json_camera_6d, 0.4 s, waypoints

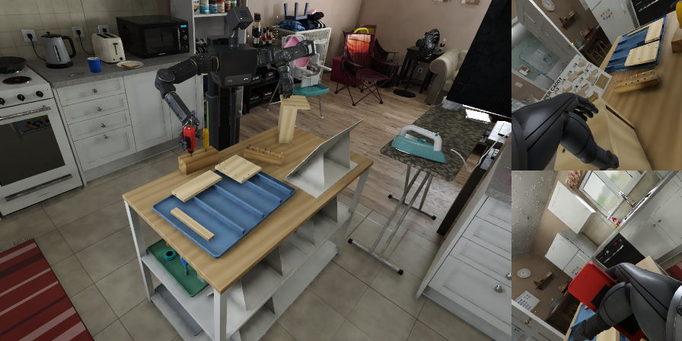R -286 -135 1332, 67 45 -59, -74 37 -56, 73, tips 13 -5 105, 18 80 105, 3 81 105, -10 81 103, -23 84 88. L 151 -433 1659, -7 82 57, -29 -56 78, 70, tips 13 2 104, 18 -80 105, 4 -81 105, -11 -81 102, -24 -82 89. Base. Camera 1646, 7 -82 -57
{"right": {"position": [-0.286, -0.135, 1.332], "rotation": [0.030, -0.814, -0.579, -0.742, 0.370, -0.559], "gripper": 0.073, "thumb": [0.013, -0.005, 0.105], "index": [0.018, 0.080, 0.105], "middle": [0.003, 0.081, 0.105], "ring": [-0.010, 0.081, 0.103], "little": [-0.023, 0.084, 0.088]}, "left": {"position": [0.151, -0.433, 1.659], "rotation": [-0.955, 0.107, -0.276, -0.287, -0.560, 0.777], "gripper": 0.070, "thumb": [0.013, 0.002, 0.104], "index": [0.018, -0.080, 0.105], "middle": [0.004, -0.081, 0.105], "ring": [-0.011, -0.081, 0.102], "little": [-0.024, -0.082, 0.089]}, "base": [0.000, 0.000, 0.000]}

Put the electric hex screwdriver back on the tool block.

{"right": {"position": [-0.287, -0.138, 1.335], "rotation": [0.030, -0.814, -0.579, -0.742, 0.370, -0.559], "gripper": 0.073, "thumb": [0.012, -0.005, 0.104], "index": [0.018, 0.083, 0.105], "middle": [0.003, 0.082, 0.105], "ring": [-0.010, 0.082, 0.103], "little": [-0.023, 0.082, 0.088]}, "left": {"position": [0.151, -0.433, 1.659], "rotation": [-0.955, 0.106, -0.276, -0.287, -0.559, 0.777], "gripper": 0.070, "thumb": [0.013, 0.003, 0.104], "index": [0.018, -0.080, 0.105], "middle": [0.004, -0.081, 0.105], "ring": [-0.011, -0.082, 0.102], "little": [-0.024, -0.081, 0.089]}, "base": [0.000, 0.000, 0.000]}
